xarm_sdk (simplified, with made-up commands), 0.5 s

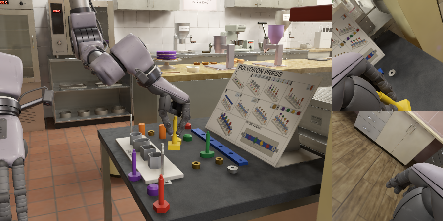R 620 59 124, 0 0 -100, 100 0 0, 96, tips 15 -12 123, 26 105 124, 5 106 125, -16 106 122, -40 102 103. L 435 418 146, 1 0 -100, -12 -99 0, 3, tips 14 -37 124, 21 -56 126, 5 -53 125, -12 -42 57, -28 -39 51. Base. Camera 1143 117 397, -90 35 -25, 37 93 0
right.set_servo_cartesian([620.2, 59.0, 123.8, -180.0, 0.0, 90.0])
right.set_gripper_position(850)
right.move_thumb(15.0, -12.0, 123.1)
right.move_index(25.9, 105.4, 124.4)
right.move_middle(5.0, 106.3, 125.3)
right.move_ring(-16.1, 106.2, 121.7)
right.move_little(-39.7, 102.0, 103.2)
left.set_servo_cartesian([435.1, 418.3, 145.9, -179.8, -0.5, -6.7])
left.set_gripper_position(24)
left.move_thumb(14.3, -36.6, 123.9)
left.move_index(21.2, -55.7, 125.8)
left.move_middle(5.0, -52.8, 124.6)
left.move_ring(-11.7, -41.9, 56.6)
left.move_little(-27.6, -39.4, 51.5)
base.move(0.0, 0.0, 0.0)

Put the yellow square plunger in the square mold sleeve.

right.set_servo_cartesian([619.9, 58.8, 123.6, -180.0, 0.0, 90.0])
left.set_servo_cartesian([335.3, 402.3, 144.0, -179.8, -0.1, 7.9])
left.set_gripper_position(0)
left.move_thumb(17.8, -54.9, 116.9)
left.move_index(20.2, -43.2, 120.8)
left.move_middle(5.0, -47.5, 122.1)
left.move_ring(-11.6, -42.2, 56.2)
left.move_little(-27.5, -39.9, 51.0)
